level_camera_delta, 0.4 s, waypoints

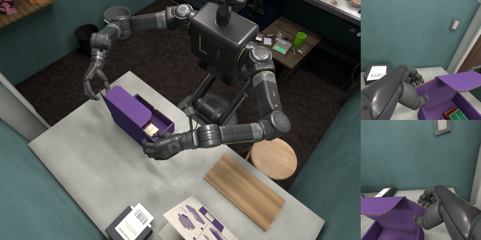R -300 757 558, 44 61 -66, -76 -13 -63, 32, tips 15 23 125, 21 70 126, 4 70 125, -12 71 122, -27 73 109. L -89 755 360, -61 62 50, 71 13 69, 31, tips 15 -24 124, 21 -70 125, 4 -70 125, -13 -71 122, -27 -73 109. Base. Camera 1804, 2 86 51, 100 -2 0

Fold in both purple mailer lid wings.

R500500500500500500483t500509500i500489500m500493500r500490500l500493500 L501499500500500500487t500495500i500507500m500509500r500511500l500509500 B500500500
